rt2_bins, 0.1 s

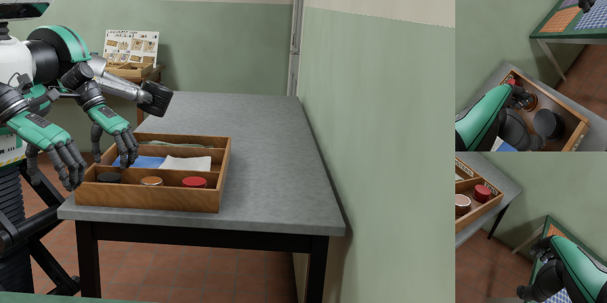R 443 -221 990, 1 1 -100, 94 33 1, 63, tips 15 8 125, 21 86 126, 3 86 125, -12 86 122, -27 88 109. L 368 32 936, 0 0 -100, -100 2 0, 67, tips 15 -6 124, 21 -88 125, 4 -88 126, -13 -88 122, -28 -88 109. Base. Camera 1070 -822 1325, -39 86 -32, 91 42 3

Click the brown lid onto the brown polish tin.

0 128 128 128 128 128 128 87 128 128 128 128 128 128 128 128 128 128 128 128 128 128 128 131 134 131 128 128 128 73 128 129 128 128 127 128 128 126 127 128 127 128 128 127 127 128 128 128
